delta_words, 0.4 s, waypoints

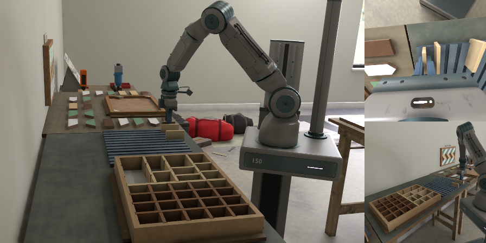R -39 468 1661, 0 100 0, 26 0 -97, 8. Base. Camera 502, 1 26 96, 100 -5 0

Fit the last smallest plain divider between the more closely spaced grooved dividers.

R left 1 up 60 near 18 close 8 B500500500
